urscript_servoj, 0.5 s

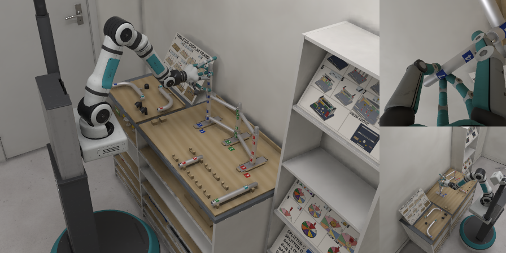R joints -18 21 128 13 -51 -97, 690 164 335, 98 14 -15, -14 99 -1, 17, tips 0 -20 146, 89 -29 145, 8 13 145, -8 13 146, -89 -29 145. Torso joints 675. Base. Camera -228 -1590 1488, 34 72 -60, 91 -42 1
servoj([-0.3215, 0.3579, 2.2380, 0.2289, -0.8866, -1.7007])
rq_move(227)
set_thumb([0.000, -0.020, 0.146])
set_index([0.089, -0.029, 0.145])
set_middle([0.008, 0.013, 0.145])
set_ring([-0.008, 0.013, 0.146])
set_little([-0.089, -0.029, 0.145])
set_torso([0.675])
set_base([0.000, 0.000, 0.0000])

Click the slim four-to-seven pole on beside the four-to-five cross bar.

servoj([-0.3214, 0.3918, 2.2362, 0.2233, -0.9176, -1.6914])
rq_move(229)
set_thumb([0.000, 0.015, 0.119])
set_middle([0.010, -0.012, 0.132])
set_ring([-0.010, -0.015, 0.131])
set_little([-0.090, -0.029, 0.144])
set_base([0.000, 0.000, 0.0001])
